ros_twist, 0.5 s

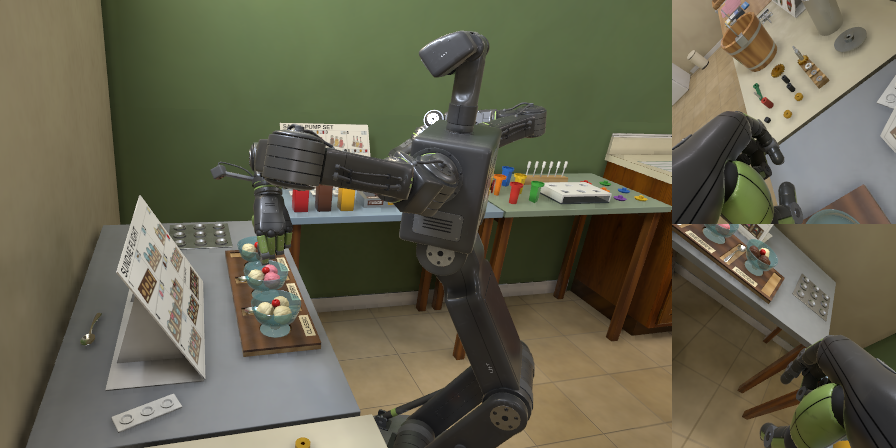R 238 -421 236, 1 0 -100, 81 58 0, 29, tips 15 16 125, 15 77 126, 6 43 74, -10 40 66, -22 39 59. L 332 338 236, 0 0 -100, 58 -81 0, 10, tips 17 -29 106, 18 -65 108, 6 -43 74, -10 -40 66, -21 -39 59. Base. Camera -128 1192 722, 31 -87 -38, -93 -36 8

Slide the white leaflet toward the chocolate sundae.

right_twist: {linear: {x: 0.004, y: 0.002, z: 0.000}, angular: {x: 0.00, y: 0.00, z: 0.00}}
right_gripper: {position: 0.029}
right_thumb: {thumb_x: 0.000, thumb_y: 0.000, thumb_z: 0.000}
right_index: {index_x: 0.000, index_y: 0.000, index_z: 0.000}
right_middle: {middle_x: 0.000, middle_y: 0.000, middle_z: 0.000}
right_ring: {ring_x: 0.000, ring_y: 0.000, ring_z: 0.000}
right_little: {little_x: 0.000, little_y: 0.000, little_z: 0.000}
left_twist: {linear: {x: 0.004, y: 0.002, z: -0.002}, angular: {x: -0.01, y: 0.01, z: 0.00}}
left_gripper: {position: 0.010}
left_thumb: {thumb_x: 0.000, thumb_y: 0.000, thumb_z: 0.000}
left_index: {index_x: 0.000, index_y: 0.000, index_z: 0.000}
left_middle: {middle_x: 0.000, middle_y: 0.000, middle_z: 0.000}
left_ring: {ring_x: 0.000, ring_y: 0.000, ring_z: 0.000}
left_little: {little_x: 0.000, little_y: 0.000, little_z: 0.000}
cmd_vel: {linear: {x: 0.068, y: 0.110}, angular: {z: -0.097}}
